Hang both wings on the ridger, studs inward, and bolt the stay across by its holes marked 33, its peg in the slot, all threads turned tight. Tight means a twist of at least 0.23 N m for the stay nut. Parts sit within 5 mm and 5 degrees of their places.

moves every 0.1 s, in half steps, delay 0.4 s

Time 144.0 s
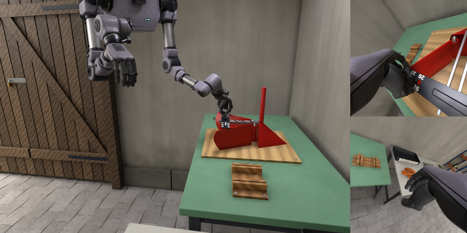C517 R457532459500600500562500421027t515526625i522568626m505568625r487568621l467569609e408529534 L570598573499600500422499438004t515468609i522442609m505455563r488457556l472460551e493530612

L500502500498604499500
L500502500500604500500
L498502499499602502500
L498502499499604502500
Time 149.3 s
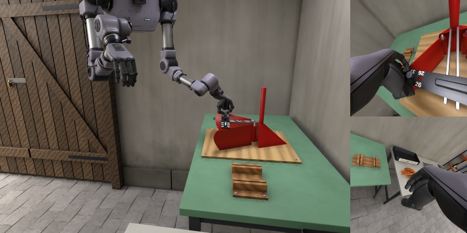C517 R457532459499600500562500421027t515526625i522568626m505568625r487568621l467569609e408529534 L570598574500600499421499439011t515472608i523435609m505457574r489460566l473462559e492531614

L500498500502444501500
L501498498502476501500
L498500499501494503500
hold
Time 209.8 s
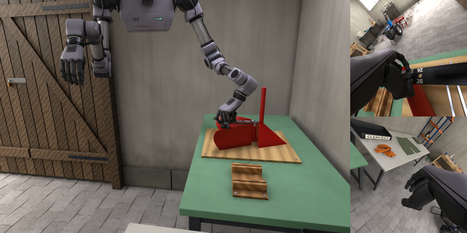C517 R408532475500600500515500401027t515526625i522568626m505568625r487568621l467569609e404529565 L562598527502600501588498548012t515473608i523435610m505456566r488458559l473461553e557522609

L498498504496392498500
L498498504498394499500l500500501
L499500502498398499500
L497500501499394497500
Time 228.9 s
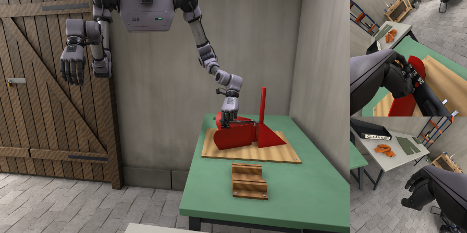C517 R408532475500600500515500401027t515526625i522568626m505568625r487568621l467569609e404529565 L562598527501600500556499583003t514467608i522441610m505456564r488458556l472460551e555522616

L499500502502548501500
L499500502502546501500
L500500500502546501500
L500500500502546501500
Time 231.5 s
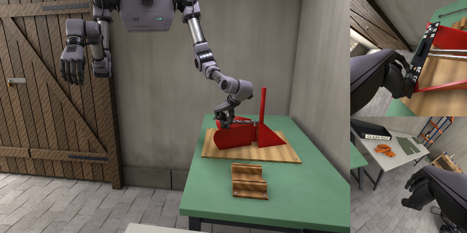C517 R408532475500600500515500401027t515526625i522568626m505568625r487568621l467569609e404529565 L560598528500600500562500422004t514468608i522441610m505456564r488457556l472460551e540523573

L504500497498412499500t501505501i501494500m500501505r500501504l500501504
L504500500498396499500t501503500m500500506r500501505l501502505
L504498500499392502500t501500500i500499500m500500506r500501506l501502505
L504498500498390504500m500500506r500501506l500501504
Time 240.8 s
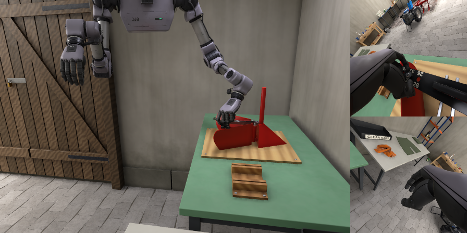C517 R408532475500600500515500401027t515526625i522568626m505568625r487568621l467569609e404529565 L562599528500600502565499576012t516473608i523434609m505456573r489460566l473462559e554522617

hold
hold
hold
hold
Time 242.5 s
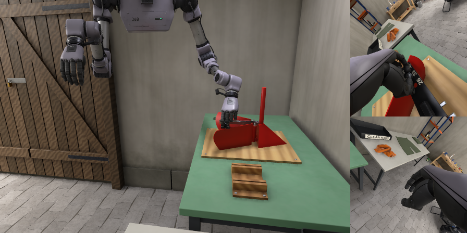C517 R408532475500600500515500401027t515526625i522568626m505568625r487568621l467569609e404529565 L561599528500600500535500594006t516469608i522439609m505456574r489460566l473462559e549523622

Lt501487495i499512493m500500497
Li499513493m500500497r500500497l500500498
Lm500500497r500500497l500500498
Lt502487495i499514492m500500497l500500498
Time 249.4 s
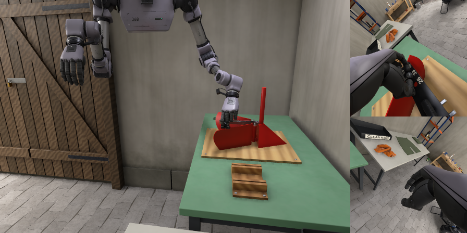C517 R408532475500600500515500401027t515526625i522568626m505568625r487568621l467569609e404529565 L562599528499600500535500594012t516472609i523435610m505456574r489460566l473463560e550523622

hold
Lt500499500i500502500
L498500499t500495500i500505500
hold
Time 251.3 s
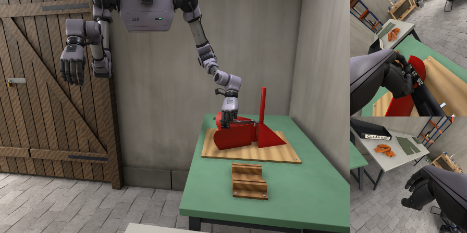C517 R408532475500600500515500401027t515526625i522568626m505568625r487568621l467569609e404529565 L561598528500600499534501594003t515467608i522441610m505456567r489459559l473463554e549523623

L500502500500532500500
L499502502500530500500m500499499r500499499l500499499
L500502500500530500500
L500502500500532500500
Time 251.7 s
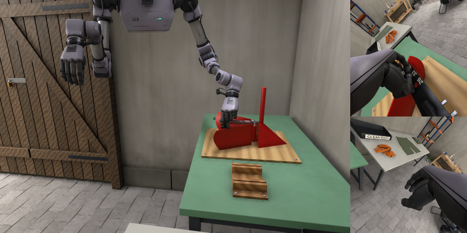C517 R408532475500600500515500401027t515526625i522568626m505568625r487568621l467569609e404529565 L561598528500600500544500590003t516467608i522441610m505456564r488458557l473461552e552522620

L500502500500532500500
L500502500500530500500
L500502500500530500500
L500502500502532501500
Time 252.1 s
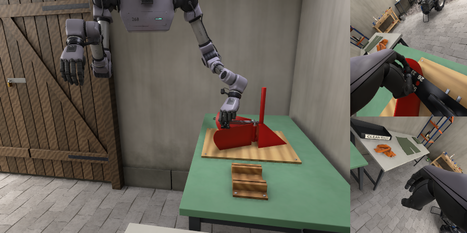C517 R408532475500600500515500401027t515526625i522568626m505568625r487568621l467569609e404529565 L561598528500600500564500577004t516467608i522441610m505455562r488457556l472460551e555522616

L499502502502532501500
L499502502500532500500
L499502502500532500500
L498502499500532500500
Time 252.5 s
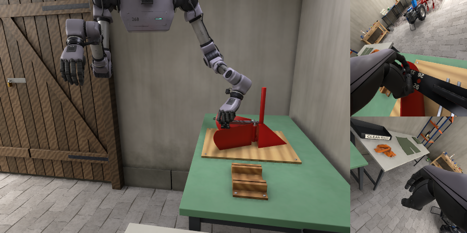C517 R408532475500600500515500401027t515526625i522568626m505568625r487568621l467569609e404529565 L561598527500600500580500560004t516467608i522441610m505455562r488457556l472460551e557522610

L498502499500530500500
L499502502500530500500
L499502502502532501500
L498502499502532501500
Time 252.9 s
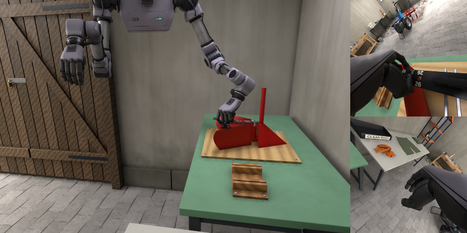C517 R408532475500600500515500401027t515526625i522568626m505568625r487568621l467569609e404529565 L561598527500600500591500543004t515467608i522441610m505455562r488457556l472460551e557522605

L497502501500530500500
L497502501500530500500
L497502501500532500500
L497502501500530500500
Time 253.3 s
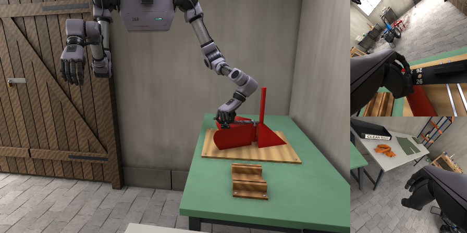C517 R408532475500600500515500401027t515526625i522568626m505568625r487568621l467569609e404529565 L561598527500600500598500517004t515467608i522441610m505455562r488457556l472460551e555523596

L498502499500522500500
L499502502500516500500
L499500502500500500500
hold
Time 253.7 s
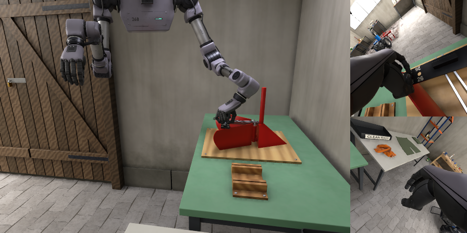C517 R409532475500600500515500401027t515526625i522568626m505568625r487568621l467569609e404529565 L561598528500600500600500497004t515467608i522441610m505455562r488457556l472460551e554523592

hold
hold
hold
hold
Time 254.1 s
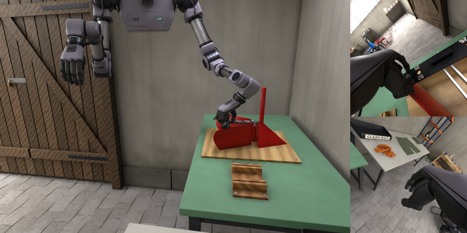C517 R408532475500600500515500401027t515526625i522568626m505568625r487568621l467569609e404529565 L561598528500600500599500489004t515467608i522442610m505455562r488457556l472460551e553523589

L500500500500504500500
L500500500500508500500
L500500500500512500500
L500500500500516500500
L500500500500516500500i499521484
L500500500500516500500
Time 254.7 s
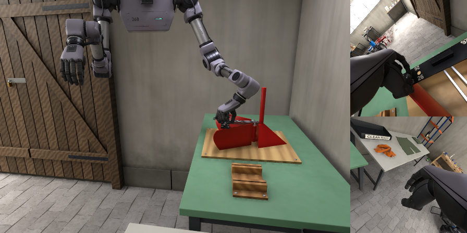C517 R408532475500600500515500401027t515526625i522568626m505568625r487568621l467569609e404529565 L560598528500600500599500487004t516467608i522442610m505455562r488457556l472460551e552523589

L500500500500512500500
L500500500500508500500
L500500500500506500500
hold
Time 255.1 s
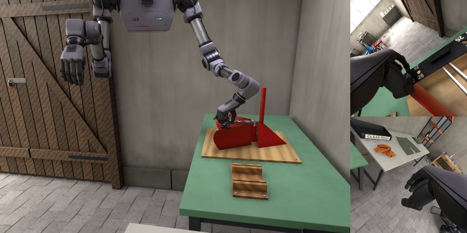C517 R408532475500600500515500401027t515526625i522568626m505568625r487568621l467569609e404529565 L560598528500600500598500478004t516468608i522441610m505455562r488457556l472460551e551523586

hold
hold
L500500500500504500500
hold
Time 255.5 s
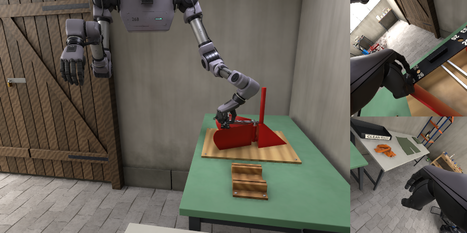C517 R408532475500600500515500401027t515526625i522568626m505568625r487568621l467569609e404529565 L560598528500600500596500472004t516468608i522442610m505455562r488457556l472460551e550523585

hold
hold
hold
hold
hold
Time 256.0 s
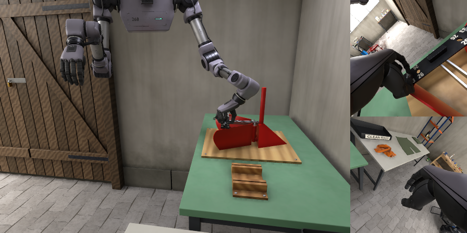C517 R408532475500600500515500401027t515526625i522568626m505568625r487568621l467569609e404529565 L560598528500600500596500471004t516468608i522442610m505455562r488457556l472460551e550523585

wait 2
L500502500500506500500
L500500500500510500500
L500500500500512500500
L500500500500512500500
L500500500500508500500
L500500500500506500500
hold
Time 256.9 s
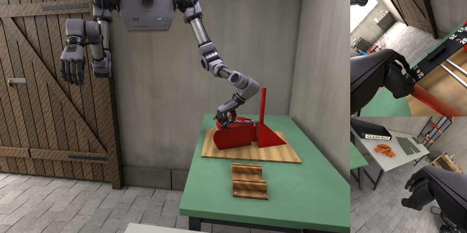C517 R408532475500600500515500401027t515526625i522568626m505568625r487568621l467569609e404529565 L560598528500600500595500468004t516468608i522442610m505455562r488457556l472460551e550523584

L500502500500504500500
hold
L500500500500504500500
L500500500500500500500
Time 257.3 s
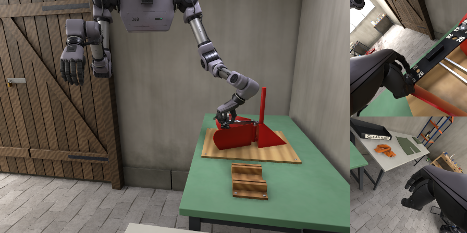C517 R408532475500600500515500401027t515526625i522568626m505568625r487568621l467569609e404529565 L560598528500600500593500463004t516468608i522441610m505455562r488457556l472460551e549523583

hold
hold
hold
hold
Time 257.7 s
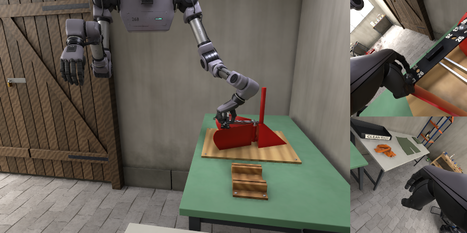C517 R408532475500600500515500401027t515526625i522568626m505568625r487568621l467569609e404529565 L560598528500600500593500462004t517468608i522441610m505455562r488457556l472460551e549523582

Lt501483492i499517488
Lt500494498i499506497
Lt500501500i500499500
hold
Lt500501500i500499500
Lt500502500i500499500
Lt500504500i500496500
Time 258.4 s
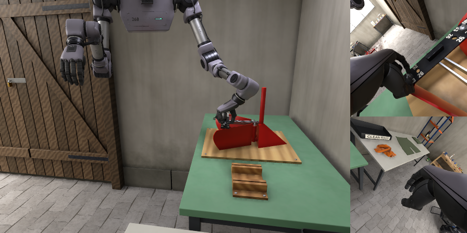C517 R408532475500600500515500401027t515526625i522568626m505568625r487568621l467569609e404529565 L560598528500600500593500463004t516468608i522441610m505455562r488457556l472460551e549524583

Lt500507500i501492500m500501503r500501503l500501502
Lt500504500m500502507r500501505l501502505
Lt499502500i500497500m500501508r500501505l501502505
Lm500501507r500501506l500501505
Lm500500505r500501505l500500504
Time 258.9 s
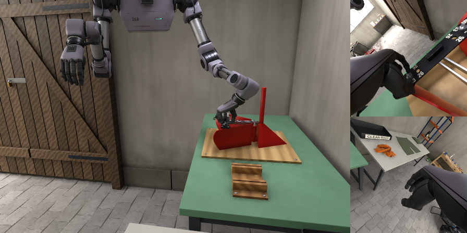C517 R408532475500600500515500401027t515526625i522568626m505568625r487568621l467569609e404529565 L560598528500600500593500463008t516470608i522439610m505455562r488457556l472460551e549523582

Lr500501504
hold
Ll500500501
Lm500500501
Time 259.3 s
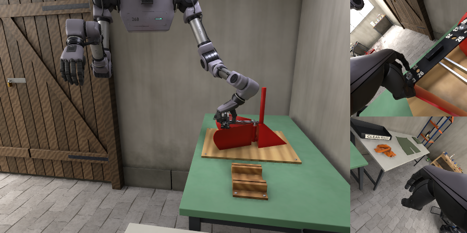C517 R408532475500600500515500401027t515526625i522568626m505568625r487568621l467569609e404529565 L560598528500600500593500463014t516474608i523433610m505457571r489459562l473462556e549523582

hold
L500498500
L500494500500498500500
L500488500500494500500
L503476504500482500500
L505462507500472500500
L510448520500464500500
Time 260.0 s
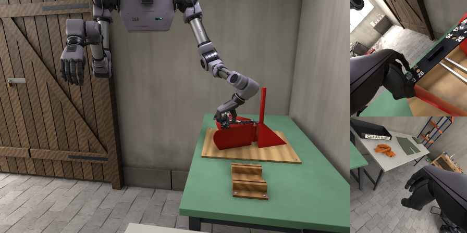C517 R408532475500600500515500401027t515526625i522568626m505568625r487568621l467569609e404529565 L560598528500600499593500463014t515475608i523433610m505457574r489460566l473462560e549524583

L510440534500460500500
L513434551499464502500
L518432560499470502500
L521436568499474502500
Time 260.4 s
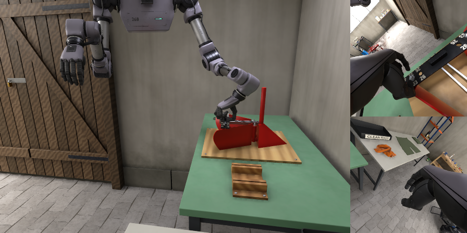C517 R408532475500600500515500401027t515526625i522568626m505568625r487568621l467569609e404529565 L561593528500600500597500475014t515475608i523433610m505457574r489460566l473462560e553523589

L520452570501476503500
L517484570501476503500
L520514570499476502500
L520544570499476502500
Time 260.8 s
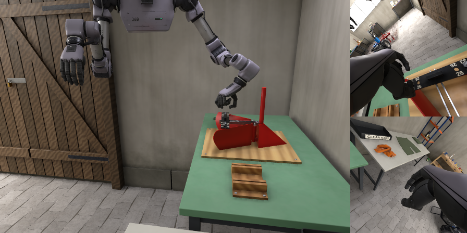C517 R408532475500600500515500401027t515526625i522568626m505568625r487568621l467569609e404529565 L564577540501600499600499503014t515475608i523433610m505457574r489460566l473462560e575509617

L519562567499478502500
L517564561500480500500
L516554550500484500500
L511540537500488500500
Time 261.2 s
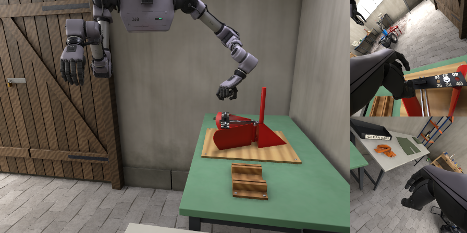C517 R408532475500600500515500401027t515526625i522568626m505568625r487568621l467569609e404529565 L568574554500600500598500519014t515475608i523433610m505457574r489460566l473462560e586492628

L506522520500492500500
L502510510
hold
hold
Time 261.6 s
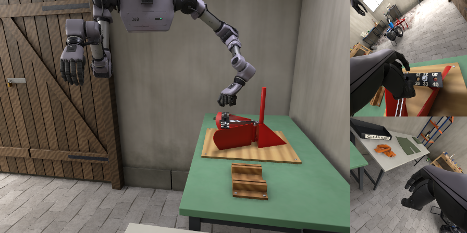C517 R408532475500600500515500401027t515526625i522568626m505568625r487568621l467569609e404529565 L572588568500600500594500535014t515475608i523433610m505457574r489460566l473462560e584490636

hold
hold
L496506503i500501500
L494512508t501496499i500504498m500500499l500500499
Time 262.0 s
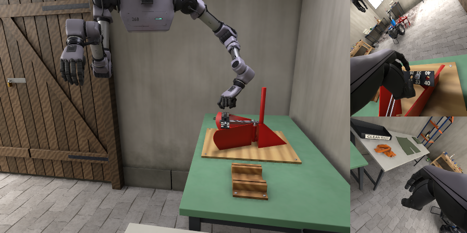C517 R408532475500600500515500401027t515526625i522568626m505568625r487568621l467569609e404529565 L572590570500600500593500537014t515475608i523433610m505457574r489460566l473462560e584490636

L490522511t500499500i500502500m500499500l500501500
L492528512t500498500i500502500l500501500
L495528506t500495499i499504499m500500498r500500498l500500498
L499524502t500501500i500499500m500501500r500500501l500499500
L500516500t500501501m500500501r500500501
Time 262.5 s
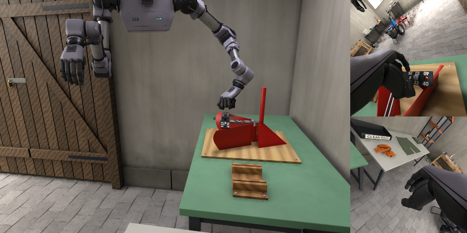C517 R409532475500600500515500401027t515526625i522568626m505568625r487568621l467569609e404529565 L571593571500600500593500537011t516473608i522436609m505457574r489460566l473462559e581493637

L500510500t500502501m500500501
hold
L500502500
hold
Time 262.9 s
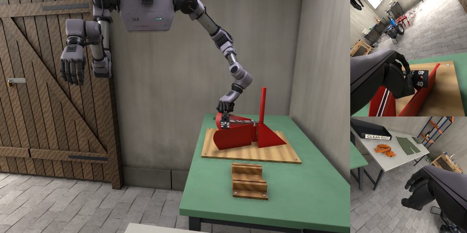C517 R408532475500600500515500401027t515526625i522568626m505568625r487568621l467569609e404529565 L570598572500600500593500537010t516472608i522436609m505457574r489460566l473462559e577498637

hold
Lt500495500i500503500
Lt500494500i500505500
hold
Lt500502499i500505500
L498500499i500505500
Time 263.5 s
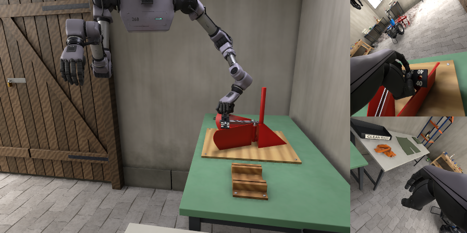C517 R408532475500600500515500401027t515526625i522568626m505568625r487568621l467569609e404529565 L570599572500600500593500537011t516472609i523435609m505457574r489460566l473462559e576499637

Lt501497498i500503498r500500499
Lt501487495i499510493m500500497r500500497l500500498
Lt503480490i499516488
Lt503479489i499518487m500500497r500500497l500500497
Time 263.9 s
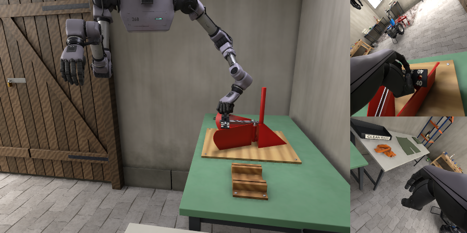C517 R408532475500600500515500401027t515526625i522568626m505568625r487568621l467569609e404529565 L570599572500600500593500537005t515469609i522440610m505457574r489460566l473462559e576499637

Lt503478489i498520487m500500497r500500497
Lm500500497r500500497l500500498
Li498520486m500500497r500500497l500500498
Lm500500497r500499497l500500498
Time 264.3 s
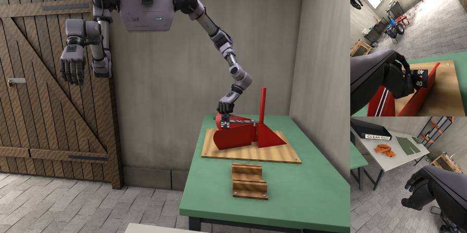C517 R408532475500600500515500401027t515526625i522568626m505568625r487568621l467569609e404529565 L570599572500600500593500537004t516468608i522442609m505456572r489460564l473462558e576499637

L500502500500502500500
L500502500500508500500m500500497r500499498l500499498
L500502500500516500500
L500502500500526500500
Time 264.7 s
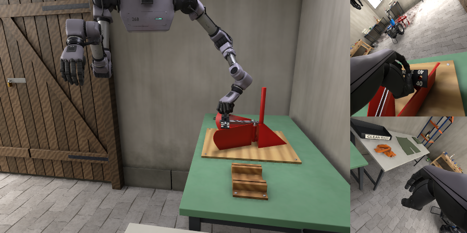C517 R408532475500600500515500401027t515526625i522568626m505568625r487568621l467569609e404529565 L570599572500600500593500537003t515468608i522442610m505456568r489460559l473462555e576499637

L498502499500530500500m500499498r500499499l500499498
L498502499500532500500
L498502499500528500500
L500500500500498500500
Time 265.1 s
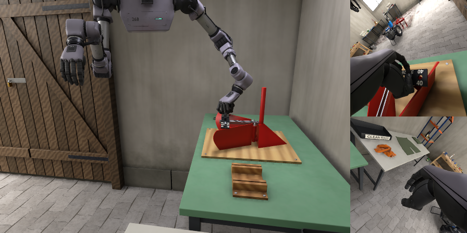C517 R408532475500600500515500401027t515526625i522568626m505568625r487568621l467569609e404529565 L570599572500600500596500529003t516468608i522441610m505456564r488459557l473461553e576501635

hold
hold
L498500499500500500500
hold
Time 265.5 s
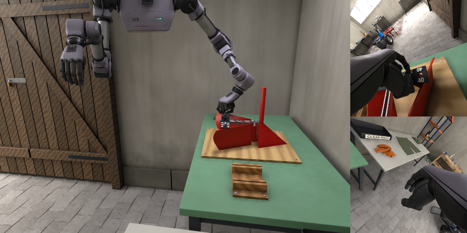C517 R408532475500600500515500401027t515526625i522568626m505568625r487568621l467569609e404529565 L570599572500600500599500511004t516468608i522442610m505455563r488458556l472460551e575503634

hold
L500500500500504500500
L498500499500508500500
L498500499500514500500
L498500499500518500500
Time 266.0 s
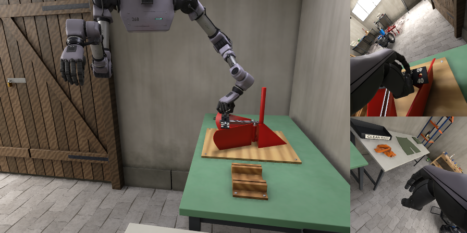C517 R408532475500600500515500401027t515526625i522568626m505568625r487568621l467569609e404529565 L570599572500600500599500517004t515468608i522442610m505455563r488458556l472460551e575503634

L498500499500520500500
L498500499500520500500
L498500499500516500500
hold
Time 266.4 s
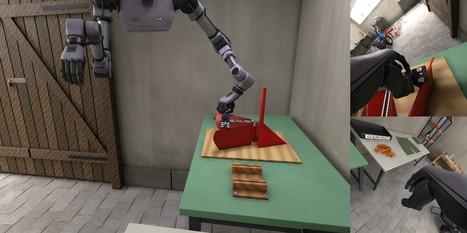C517 R408532475500600500515500401027t515526625i522568626m505568625r487568621l467569609e404529565 L570599572500600500600500507004t516468608i522441610m505455563r488458556l472460551e574504633

L498500499500504500500
L498500499500504500500
hold
L500500500500504500500
